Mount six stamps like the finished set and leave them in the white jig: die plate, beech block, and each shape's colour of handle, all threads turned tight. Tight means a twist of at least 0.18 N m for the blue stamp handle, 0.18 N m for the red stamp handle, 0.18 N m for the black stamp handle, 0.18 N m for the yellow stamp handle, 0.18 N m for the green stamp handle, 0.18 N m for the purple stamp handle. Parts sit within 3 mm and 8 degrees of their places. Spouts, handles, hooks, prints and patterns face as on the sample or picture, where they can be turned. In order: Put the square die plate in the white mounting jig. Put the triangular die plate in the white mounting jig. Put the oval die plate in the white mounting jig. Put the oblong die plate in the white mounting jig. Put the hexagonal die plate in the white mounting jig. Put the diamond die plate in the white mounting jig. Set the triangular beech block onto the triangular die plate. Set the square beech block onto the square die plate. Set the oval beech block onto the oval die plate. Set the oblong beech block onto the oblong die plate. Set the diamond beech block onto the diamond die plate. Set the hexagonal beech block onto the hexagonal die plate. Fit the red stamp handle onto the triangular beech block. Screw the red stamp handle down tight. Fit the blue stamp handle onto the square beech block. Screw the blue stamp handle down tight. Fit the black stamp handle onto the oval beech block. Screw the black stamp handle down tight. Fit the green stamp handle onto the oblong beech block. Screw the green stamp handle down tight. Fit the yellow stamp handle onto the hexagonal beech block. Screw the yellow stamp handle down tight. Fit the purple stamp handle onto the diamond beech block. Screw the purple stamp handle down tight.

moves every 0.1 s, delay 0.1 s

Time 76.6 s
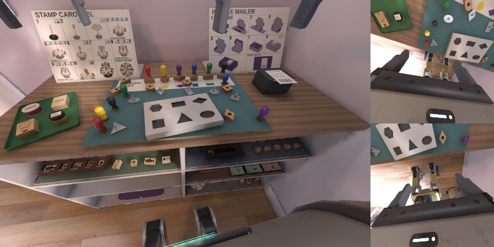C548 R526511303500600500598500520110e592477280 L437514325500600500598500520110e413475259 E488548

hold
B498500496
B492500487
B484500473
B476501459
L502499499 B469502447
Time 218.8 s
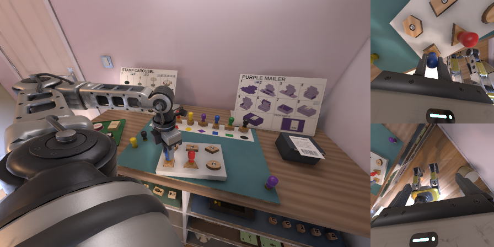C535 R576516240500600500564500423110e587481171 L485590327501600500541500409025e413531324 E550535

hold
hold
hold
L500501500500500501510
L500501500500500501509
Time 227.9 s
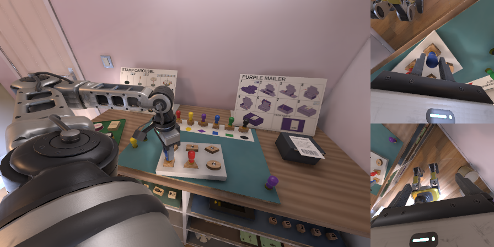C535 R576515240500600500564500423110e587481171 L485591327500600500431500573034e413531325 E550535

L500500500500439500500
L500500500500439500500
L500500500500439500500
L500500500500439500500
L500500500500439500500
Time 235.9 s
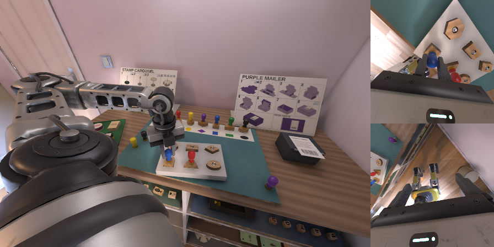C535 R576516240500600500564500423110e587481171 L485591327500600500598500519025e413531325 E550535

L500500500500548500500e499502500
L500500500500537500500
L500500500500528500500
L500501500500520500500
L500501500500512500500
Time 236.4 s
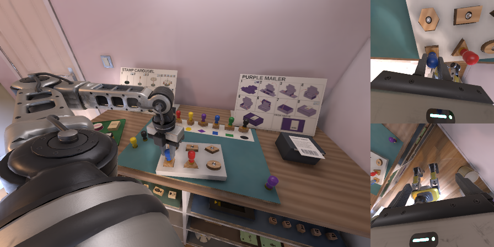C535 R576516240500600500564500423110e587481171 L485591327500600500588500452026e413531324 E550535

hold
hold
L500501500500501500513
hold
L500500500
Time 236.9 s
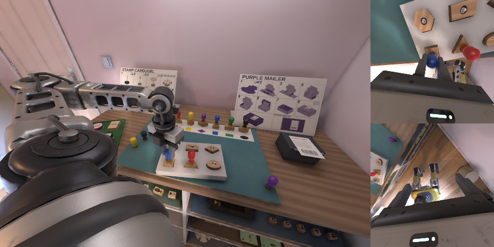C535 R576516240500600500564500423110e587481171 L485591327500600500584500446038e413531324 E550535

hold
hold
L500500500
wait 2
L500493500500498501500
L500485500500493500500
L499478502500483500500
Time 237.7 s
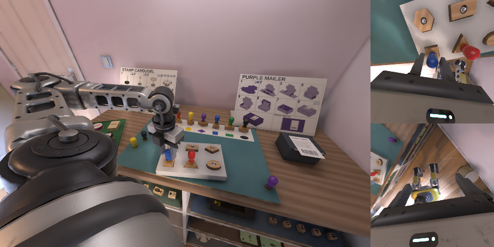C535 R576515240500600500564500423110e587481171 L485589327500600500585500448038e413531325 E550535

L495476505500473500505
L487482515500465500500
L477491525499458500500e486497482
L471497532499453500500e484496479
L469500535500451500500e487496481
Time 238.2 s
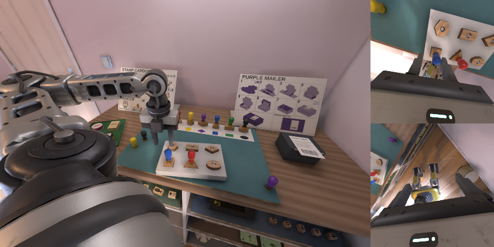C535 R576515240500600500564500423110e587481171 L478580335500600499600500505043e407530318 E550535

L469500536501451500500e489494483
L469500535501450500500e491496486
L469500535500450501500e495497492
L469501535500450501500e498497496
L470505535500450500500e499498498
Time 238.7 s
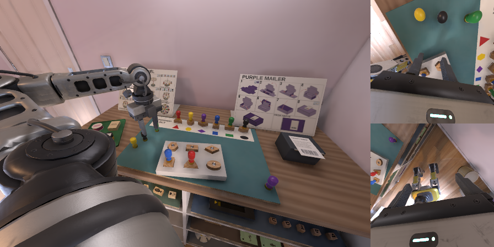C535 R576516240500600500564500423110e587482171 L462580354500600499556500583043e404528312 E550535

L471510533501452500500e500500500
L478519525501459500500
L486525515500469501500
L494521507500483501500
L498513503501494500500
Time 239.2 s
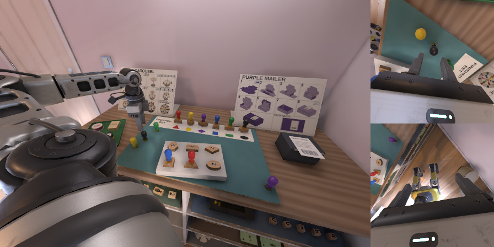C535 R576516240500600500564500423110e587481171 L450589367500600499486501599043e404528313 E550535

L500505500
hold
L500500500
hold
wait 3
L501505500500500500496
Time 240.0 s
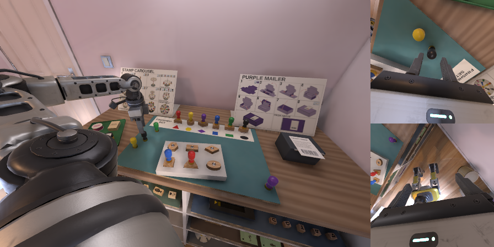C535 R576516240500600500564500423110e587481171 L450591367500600500484500599043e404527312 E550535

L501511499
L501518499
L500522500
L500518500
L500512500500500500493
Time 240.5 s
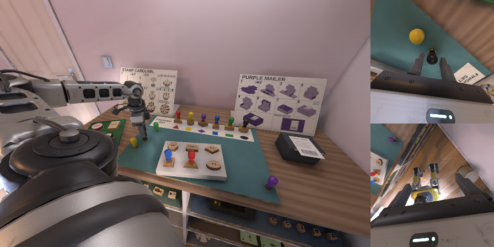C535 R576516240500600500564500423110e587481171 L450600367500600500484500599039e405528314 E550535

hold
L500502500500500500468
hold
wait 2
L500498500
L500491500
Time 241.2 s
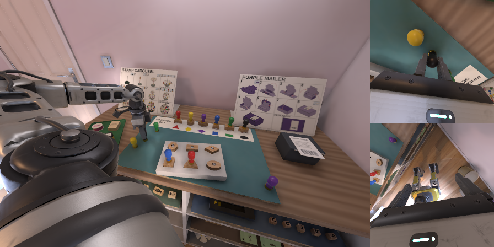C535 R576516240500600500564500423110e587481171 L451601367500600500485500599025e405528314 E550535

L500480500500497500500
L502462499500487500500
L506447497500475500500e499501498
L519448489499467500500e501503502
L533458481499463500500e506504510
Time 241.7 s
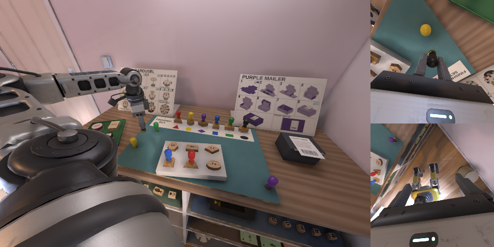C535 R576515240500600500564500423110e587481171 L454581365501600500454500589025e404527313 E550535

L546476474500460501500e512504518
L554491470500459500500e517507524
L557500467499458500500
L558500467499458499500
L558501467500458499500
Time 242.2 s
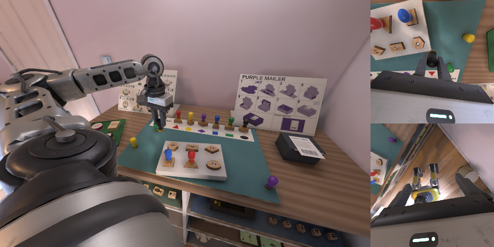C535 R576515240500600500564500423110e587481171 L482574349500600500406500535025e414531326 E550535

L558500467500458500500
L558500468500458500500
L558500468500458500500
L558502467500458499500
L558506467499458499500e568509519
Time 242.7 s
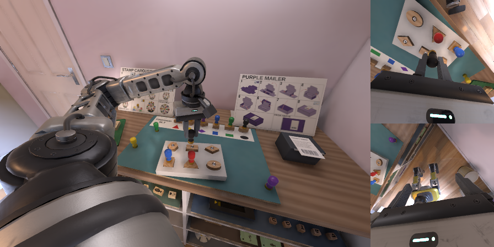C535 R576516240500600500564500423110e587481171 L512575332500600501408500461025e444541344 E550535

L548516472499463499500e553502511
L533528481500472500500e533505505
L517531490500484499500e514508501
L506523496500493499500e504509499
L501512499e500505499
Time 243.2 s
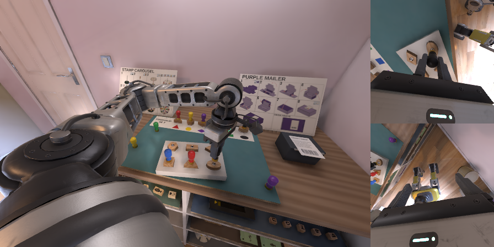C535 R576515240500600500564500423110e587481171 L528586323500600500432500426025e461544347 E550535

L500504500
hold
hold
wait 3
L500501500
L500503500
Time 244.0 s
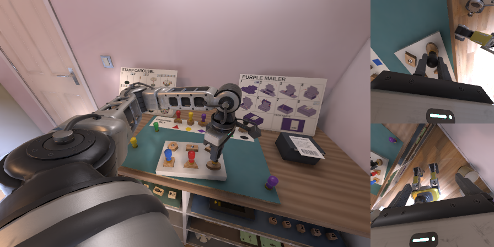C535 R576516240500600500564500423110e587481171 L528588323500600500432500426025e460544347 E550535

L500504500
L499504500
L499504500
L500504500
L500503500
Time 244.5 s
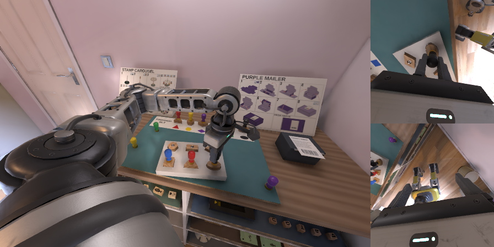C535 R576516240500600500564500423110e587481171 L527590323500600500432500426025e460545346 E550535

L500502500500504500500
L500501500500524500500
L500501501500546500500
L500501500500558500500
L500501500500560500500
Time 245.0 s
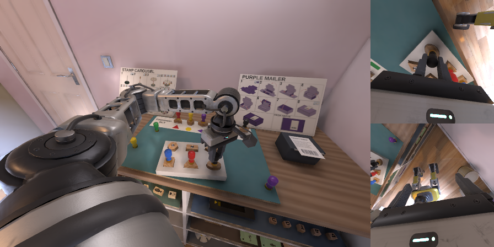C535 R576516240500600500564500423110e587481171 L528590323500600500404500473025e460545346 E550535

L500501500500560500500
L500501500500560500500
L500501500500560500500e501496500
L500501500500560500500
L500501500500560500500
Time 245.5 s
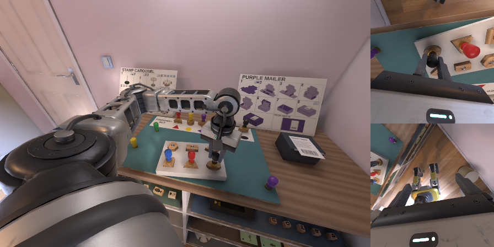C535 R576516240500600500564500423110e587481171 L528590323500600500432500574025e460545346 E550535

L500501500500560500500
L500501500500560500500
L499501500500560500500
L499501501500560500500
L500501501500560500500e501497500
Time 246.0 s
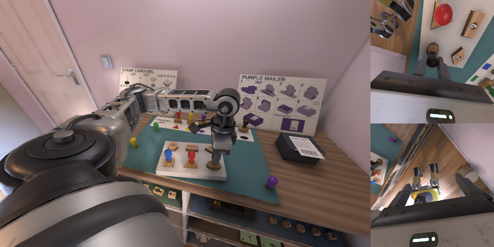C535 R576516240500600500564500423110e587481171 L528590323500600500535500594025e460545346 E550535

L500501501500560500500
L500501500500560500500
L500501500500560500500
L500501500500560500500
L500501501500560500500
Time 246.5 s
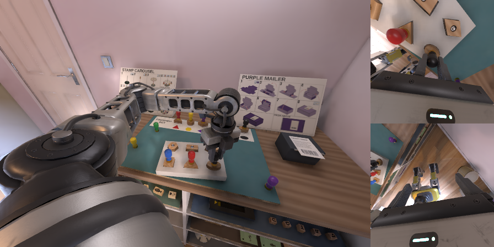C535 R576516240500600500564500423110e587481171 L528590323500600500599500512025e460544347 E550535

L500501501500560500500e498497501
L500501501500560500500
L500501501500560500500
L500501500500560500500
L500501500500560499500
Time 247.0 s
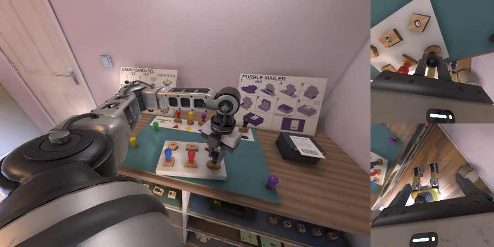C535 R576515240500600500564500423110e587481171 L527590323500600500556500417025e460543347 E550535

L500501500500561499500
L501501500500557500500e501498500
L501501500500536500500
hold
L500501500500502500500
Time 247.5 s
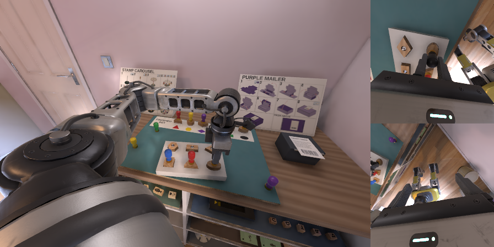C535 R576516240500600500564500423110e587481171 L527591323500600500484500401025e460543347 E550535

hold
hold
L500500500500500500500
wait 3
L500500500500500500510
L500500500500500500509
hold
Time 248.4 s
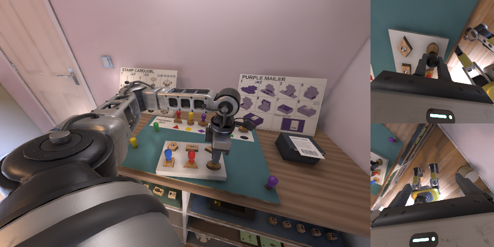C535 R576516240500600500564500423110e587481171 L527590323500600500483500401035e460543347 E550535

hold
L500500500500498500500
L500500500500479500500
L501501500500456500500
L501501500500443500500
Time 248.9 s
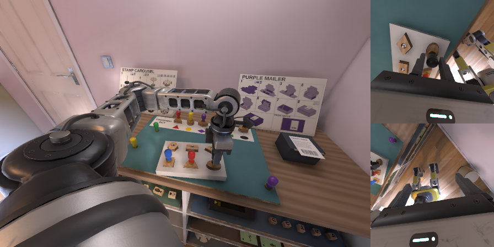C535 R576516240500600500564500423110e587481171 L528591323500600500514500401034e460543347 E550535

L500500500500440500500
L499500500500439500500
L500500500500439500500
L500500500500439500500e500498500
L500500500500439500500
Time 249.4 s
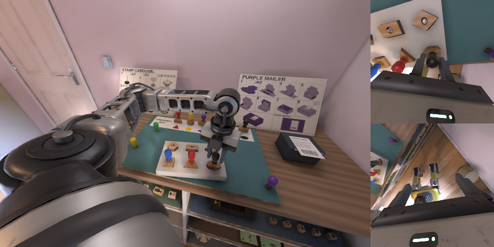C535 R576516240500600500564500423110e587481171 L528591323500600500595500468034e460544346 E550535

L500500500500439500500
L500500500500439500500
L500500500500439500500
L500500500500439500500
L500500500500439500500
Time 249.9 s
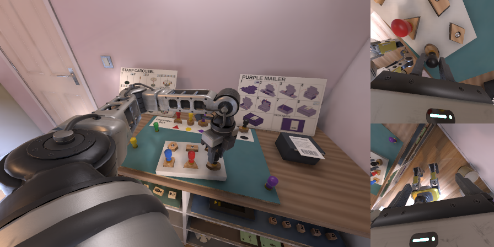C535 R576516240500600500564500423110e587481171 L528591323500600500570500571034e460545346 E550535

L500500500500439500500e500498500
L500500500500439500500
L500500500500439500500
L500500500500439500500
L500500500500439500500
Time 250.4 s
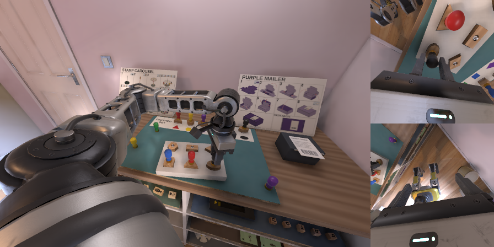C535 R576516240500600500564500423110e587481171 L528591323500600500467500594034e460545346 E550535

L500500500500439501500
L500500500500439501500
L500500500500439500500e500499500
L500500500500439500500
L500500500500439500500
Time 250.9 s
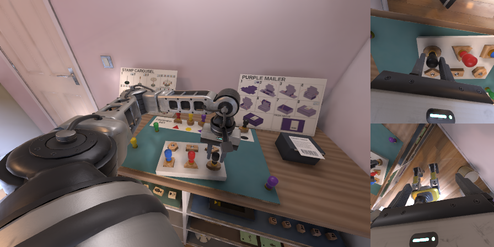C535 R576516240500600500564500423110e587481171 L527591323500600500401500512034e460546346 E550535

L500500500500439500500
L500500500500439500500
L500500500500441500482
L500500500500459501500e500498501
L500500500500483500500
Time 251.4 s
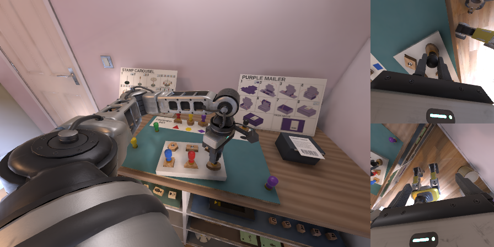C535 R576516240500600500564500423110e587481171 L528591323500600500437500423025e460546346 E550535

L500500500500496500500
L500500500500501500500
L500500500500520500500
L500500500500544500500
L500500500500558500500
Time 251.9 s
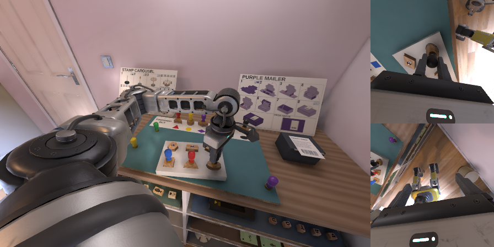C535 R576516240500600500564500423110e587481171 L528590323500600500418500442025e460546346 E550535

L500500500500561500500
L500500500500561500500
L500500500500561500500
L500500500500561500500e501497500
L500500500500561500500
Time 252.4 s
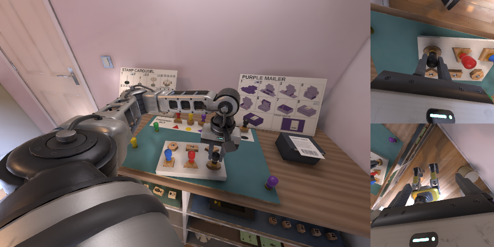C535 R576516240500600500564500423110e587481171 L528591323500600500412500548025e460546346 E550535

L500500500500561500500
L500500500500561500500
L500500500500561500500
L500500500500561500500
L500500500500561500500e499496501
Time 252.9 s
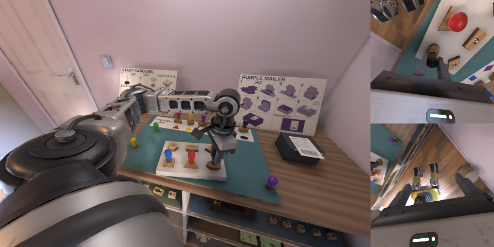C535 R576516240500600500564500423110e587481171 L528591323500600500504500600025e460546346 E550535

L500500500500561500500
L500500500500561499500
L500500500500561500500
L500500500500561500500
L500500500500561500500
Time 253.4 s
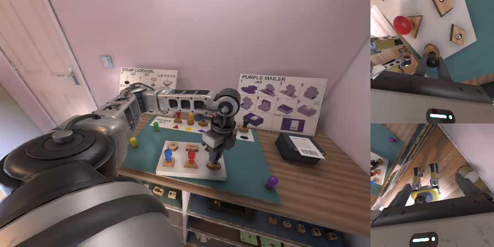C535 R576515240500600500564500423110e587481171 L528591323500600500591500540025e460544346 E550535

L500500500500561500500
L500500500500561500500e500497500
L500500500500561500500
L500500500500561500500
L500500500500561500500
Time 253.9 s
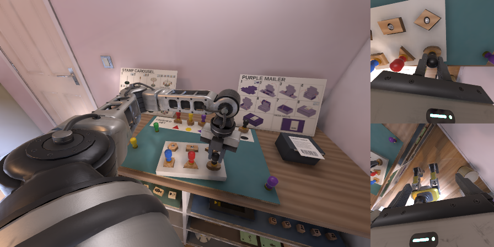C535 R576516240500600500564500423110e587482171 L528591323500600500577500436025e460544346 E550535

L500500500499561500500
L500500500499561500500
L500500500500559500500e501496500
L500500500500541500500
L500500500500518500500
